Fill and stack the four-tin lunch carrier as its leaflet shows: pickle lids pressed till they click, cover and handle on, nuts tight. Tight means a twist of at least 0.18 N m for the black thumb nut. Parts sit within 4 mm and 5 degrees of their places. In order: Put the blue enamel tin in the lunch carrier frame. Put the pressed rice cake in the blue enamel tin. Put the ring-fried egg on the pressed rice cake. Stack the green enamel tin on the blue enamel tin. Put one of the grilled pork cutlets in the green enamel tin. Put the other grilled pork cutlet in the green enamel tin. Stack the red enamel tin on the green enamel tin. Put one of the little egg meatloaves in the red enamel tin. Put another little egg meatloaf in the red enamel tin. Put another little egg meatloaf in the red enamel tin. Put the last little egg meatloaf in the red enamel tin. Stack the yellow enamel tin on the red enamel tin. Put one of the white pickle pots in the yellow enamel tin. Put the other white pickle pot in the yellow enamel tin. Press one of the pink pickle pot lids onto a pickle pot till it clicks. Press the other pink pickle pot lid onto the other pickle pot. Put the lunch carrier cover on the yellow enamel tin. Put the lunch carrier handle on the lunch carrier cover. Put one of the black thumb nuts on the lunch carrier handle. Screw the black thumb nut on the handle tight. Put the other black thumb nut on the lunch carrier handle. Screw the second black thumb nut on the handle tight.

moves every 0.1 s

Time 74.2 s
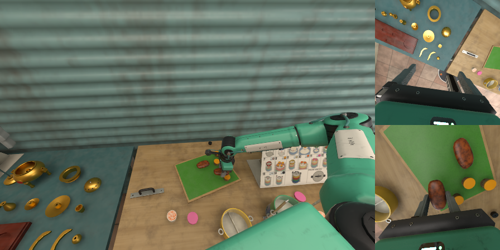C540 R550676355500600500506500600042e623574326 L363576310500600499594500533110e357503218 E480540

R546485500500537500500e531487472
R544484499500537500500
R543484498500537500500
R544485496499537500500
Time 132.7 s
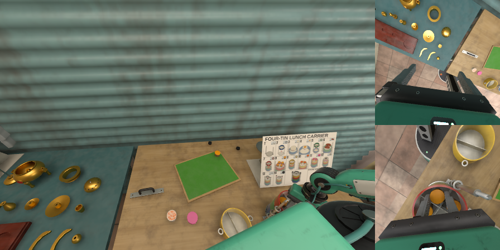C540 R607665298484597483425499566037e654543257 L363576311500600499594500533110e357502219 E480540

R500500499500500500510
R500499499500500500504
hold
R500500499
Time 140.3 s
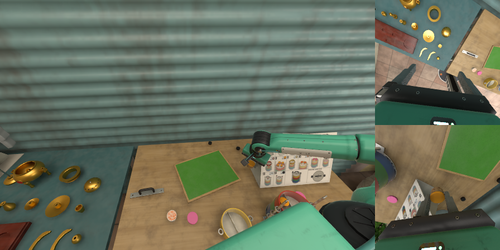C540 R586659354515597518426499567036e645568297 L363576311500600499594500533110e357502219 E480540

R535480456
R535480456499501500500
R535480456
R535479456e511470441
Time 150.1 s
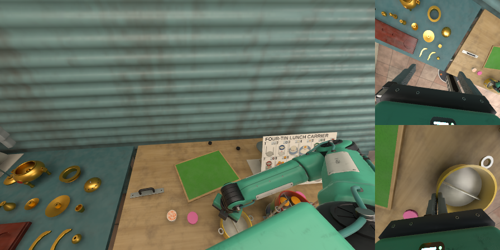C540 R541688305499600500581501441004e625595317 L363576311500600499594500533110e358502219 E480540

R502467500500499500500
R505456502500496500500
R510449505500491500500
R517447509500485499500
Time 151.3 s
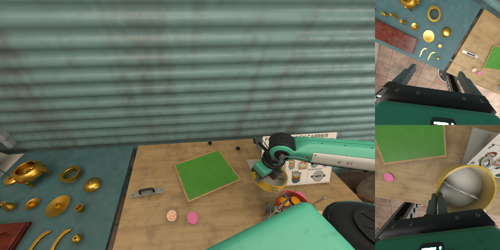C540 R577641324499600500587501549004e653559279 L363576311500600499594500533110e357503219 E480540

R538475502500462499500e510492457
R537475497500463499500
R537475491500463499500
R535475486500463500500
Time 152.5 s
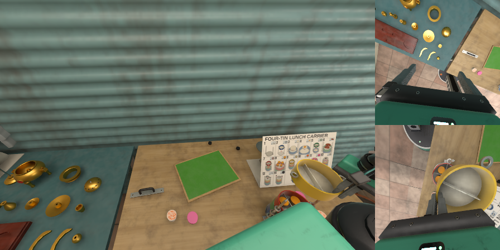C540 R621616296500600500446500584004e645547209 L363575311500600499594500533110e357502220 E480540

R513530485500485500500e493505486
R507533492500492500500e500505495
R504525496500496500500e502505500
R501514498
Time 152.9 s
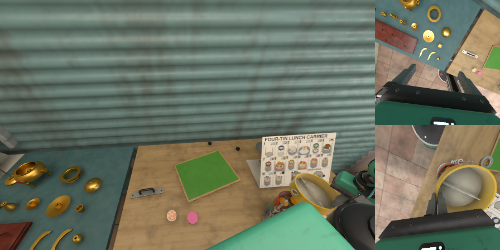C540 R624630293500600499436501577004e644551205 L363577311500600499594500533110e357503220 E480540

hold
R499500498501500500500
hold
hold
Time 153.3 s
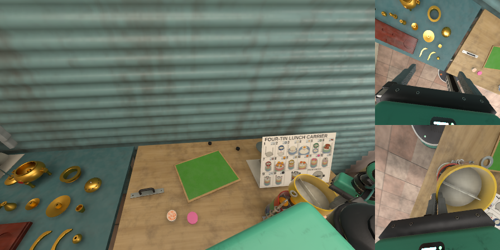C540 R624631293500600499436501577004e644551205 L363576311500600499594500533110e357503220 E480540

hold
hold
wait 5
R500504499501500501500
R499510499
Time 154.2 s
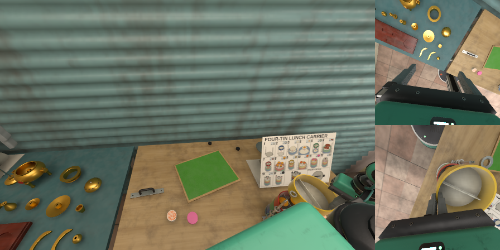C540 R624632293500600500436500577004e644551205 L363577311500600499594500533110e357503220 E480540

R499520499
R499528499e505507508
R500526499e504509507
R500519499e503506507
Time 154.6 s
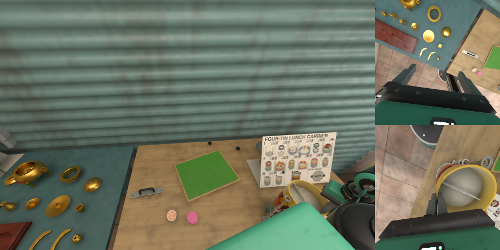C540 R623643293500600500436500577004e646553208 L363576311500600499594500533110e357502220 E480540

R500513499e502506506
R500508499
R500503499
hold
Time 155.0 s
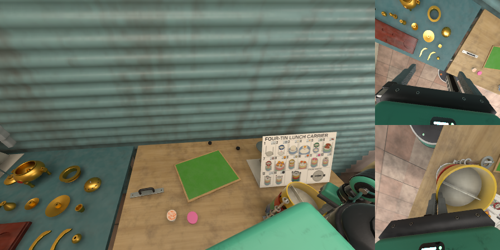C540 R623646293500600500436500577004e647554210 L363575311500600499594500533110e357502220 E480540

hold
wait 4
R500504498
R500510498
R500513499
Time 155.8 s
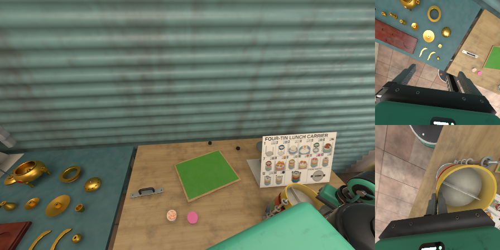C540 R623649293500600500436500577004e647555211 L363575311500600499594500533110e357502220 E480540

R500514499
R500511499
R499507499e501505504
Re501505502
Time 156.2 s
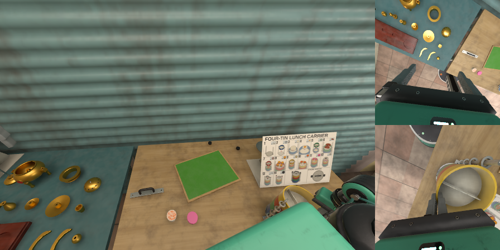C540 R623654293500600500436500577004e648556213 L363576311500600499594500533110e357503220 E480540

R500500499500500500512
hold
R500500499
hold
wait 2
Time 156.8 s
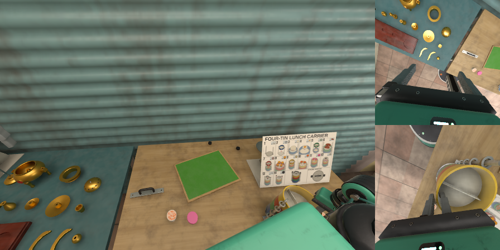C540 R623654293500600500436500577016e648556213 L363576311500600499594500533110e357503220 E480540

hold
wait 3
R500494499
R500486499
R500479498e496494491
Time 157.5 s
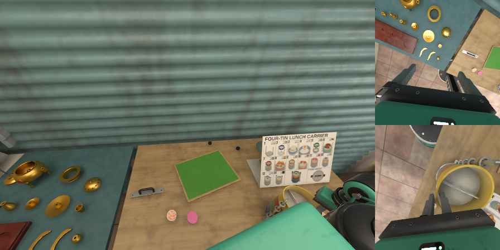C540 R623651293500600500436500577016e648555212 L363576311500600499594500533110e357502220 E480540

R502476498e495494490
R508483495500502500500e494495488
R516495492499503500500e495495490
R525511488500504500500e497481498
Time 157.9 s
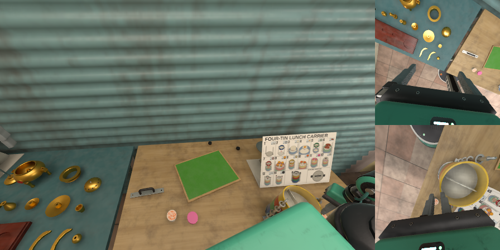C540 R627645291500600499438501578016e645553208 L363576311500600499594500533110e358503220 E480540

R532524485500506500540e501469511
R536532487500507500540e506471524
R538537493500508500540
R536539504500508500525
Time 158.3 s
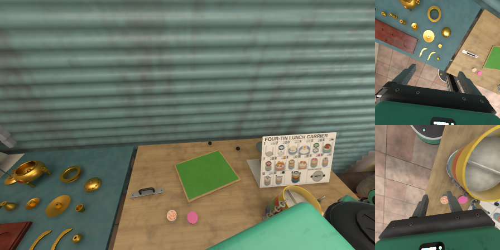C540 R642659286499600499447501584056e648544215 L363576311500600499594500533110e357503220 E480540

R532540515501508500500
R527539524500508499500e514529534
R522536531500507499500
R517534530500506500500
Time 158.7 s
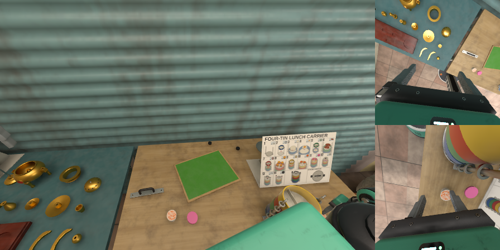C540 R654676296499600499457500590062e653555231 L363576311500600499594500533110e357503220 E480540

R512530524500505500500
R508522514e504514525
R503514505501501499500e501509512 Le500500500
R501506500
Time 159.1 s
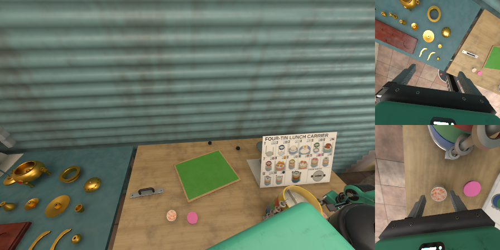C540 R658687303499600499461501592062e655562242 L363575311500600499594500533110e357502219 E480540

hold
hold
hold
hold
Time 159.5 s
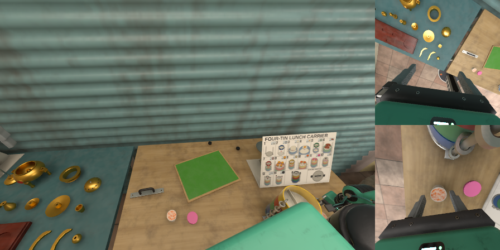C540 R659687304500600500461500592062e656562243 L363576311500600499594500533110e357503220 E480540

hold
hold
R500500499
R501502501
R501503502
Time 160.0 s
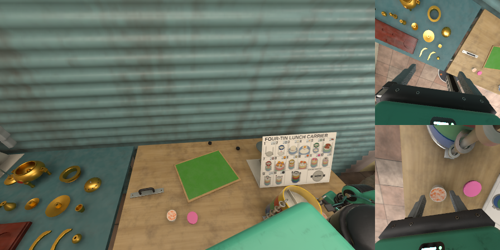C540 R659688304500600500461500592062e656562244 L363576311500600499594500533110e357503220 E480540

R501504501
R500505500
R500505499
R500504499
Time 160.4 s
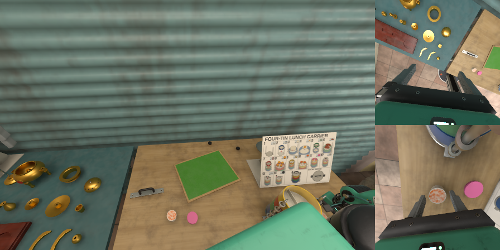C540 R659691304500600500461500592062e656563246 L363576311500600499594500533110e357503219 E480540

R500504499
R499504499
R499505499
R500505499
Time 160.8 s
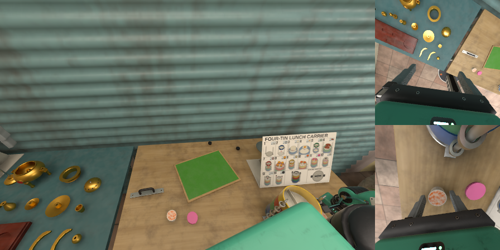C540 R659693304500600500461500592062e656564248 L363576311500600499594500533110e357503219 E480540

R500504499
hold
hold
hold
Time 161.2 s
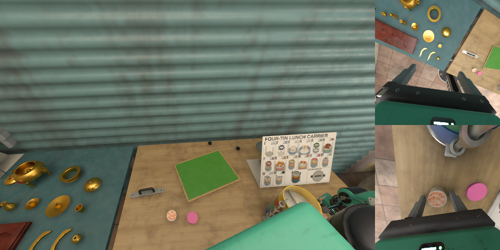C540 R659694304500600500461500592062e656564249 L363576311500600499594500533110e357503219 E480540

R500499499500500500474
hold
hold
hold
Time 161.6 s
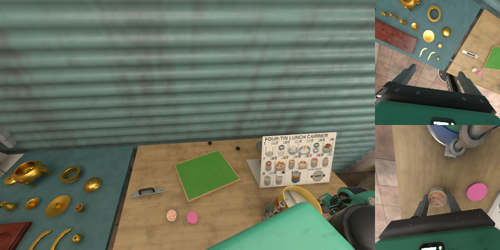C540 R659694304500600499461500592044e656564249 L363576311500600499594500533110e357503219 E480540

R499496499
R499490499e500497491
R500480498501500500490e500495484
R500467498e499489474
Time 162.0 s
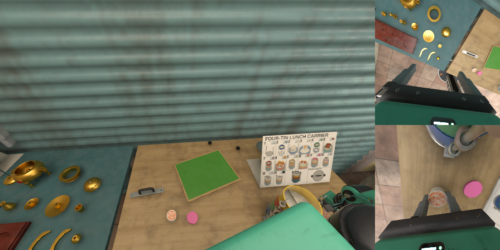C540 R659687304500600500461500592044e656562245 L363575311500600499594500533110e357502219 E480540

R498455498e497485470 Le500497502
R497447499e495481469 Le500499502
R495442499500501500500e494480470
R492441499499502500500e493480472
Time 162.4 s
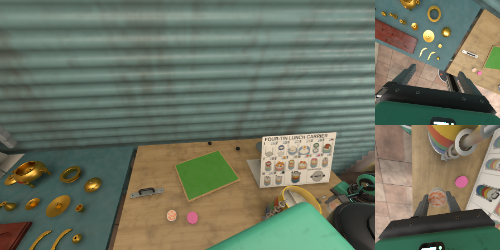C540 R657665304500600500462500593044e654555231 L363576311500600499594500533110e357503220 E480540

R489442499499502500500e492482474
R485443499500503500500e491484475
R479444499500504500500e492484480
R472449499500506501500e493486485
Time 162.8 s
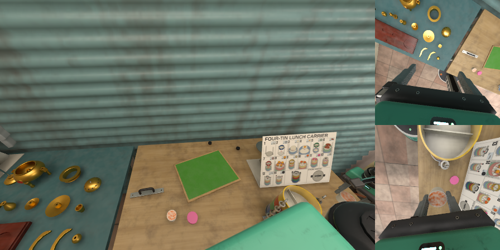C540 R650640305501600500467500595044e650547220 L363576311500600499594500533110e357503220 E480540

R464455500500508501500e494487489
R454465500500509501500e496491496
R450478500500510501500e500496503
R454496500500510501500e504501510
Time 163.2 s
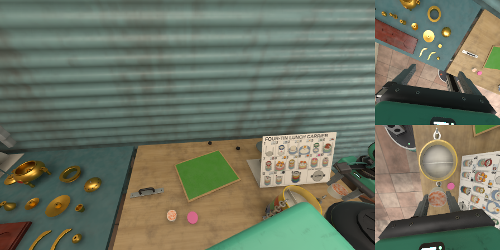C540 R631627305500600500481500598044e648543217 L363576311500600499594500533110e358503220 E480540

R463513500500508501500e506504517
R476529499500505501500e507506519
R486534499500503500500e507507521
R494525500e505507516
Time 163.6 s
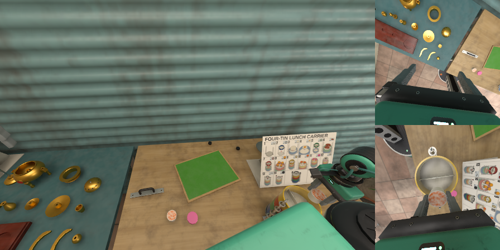C540 R621639305500600500488500599044e651545225 L363576311500600499594500533110e357502220 E480540

R498514499
R499506498
hold
hold
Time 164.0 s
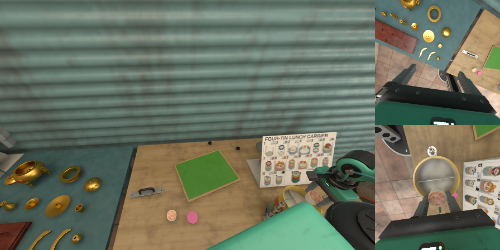C540 R621642305500600500488500599044e652546227 L363576311500600499594500533110e357502220 E480540

hold
hold
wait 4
R501505500500500501500
R501511500499500501500
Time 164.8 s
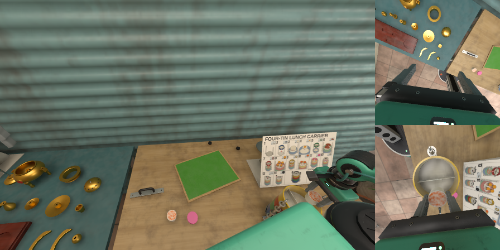C540 R621642305500600500488500599044e652546228 L363576311500600499594500533110e357502220 E480540

R501516500
R500520499
R500521499
R500519499e503508511
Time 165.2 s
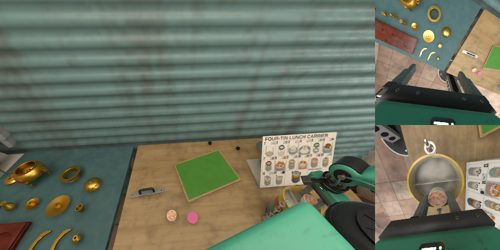C540 R621651305499600499488501599044e653547233 L363576311500600499594500533110e357502220 E480540

R500514498
R500509498
hold
R499500499500500500510
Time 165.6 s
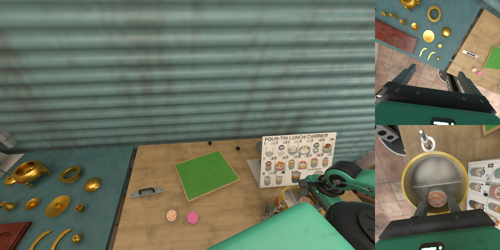C540 R621656305499600499488501599044e654549235 L363576311500600499594500533110e357502220 E480540

R500500499500500500507
R500500499
hold
hold
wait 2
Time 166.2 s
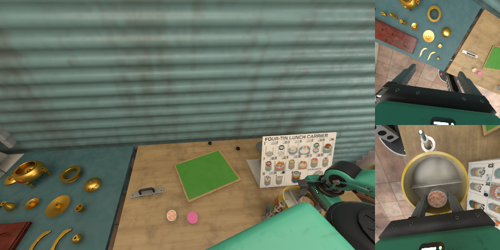C540 R621656305499600499488501599051e654549235 L363576311500600499594500533110e357502220 E480540

hold
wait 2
R500492499
R500484499
R500477499
